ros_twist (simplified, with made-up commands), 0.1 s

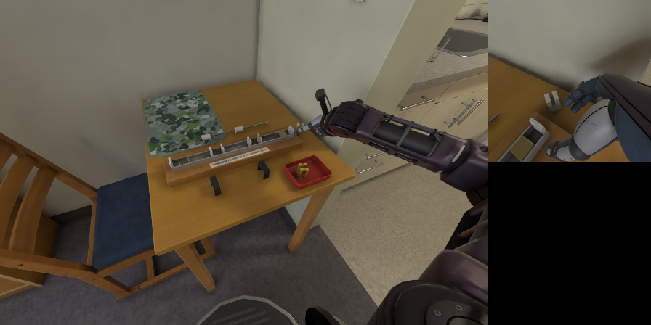R 549 -341 847, 59 39 -70, 40 -90 -16, 49, tips 13 9 105, 20 70 106, 5 70 106, -8 34 55, -18 33 50. Base. Head -15 47. Camera 127 -23 1209, 66 -17 -73, -26 -97 0

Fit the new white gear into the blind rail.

twist: {linear: {x: 0.092, y: -0.040, z: -0.004}, angular: {x: -0.04, y: 0.22, z: -0.68}}
gripper: {position: 0.049}
thumb: {thumb_x: 0.000, thumb_y: 0.000, thumb_z: 0.000}
index: {index_x: 0.000, index_y: 0.000, index_z: 0.000}
middle: {middle_x: 0.000, middle_y: 0.000, middle_z: 0.000}
ring: {ring_x: 0.000, ring_y: 0.000, ring_z: 0.000}
little: {little_x: 0.000, little_y: 0.000, little_z: 0.000}
cmd_vel: {linear: {x: 0.000, y: 0.000}, angular: {z: 0.00}}
head: {pan: 0.00, tilt: 0.00}
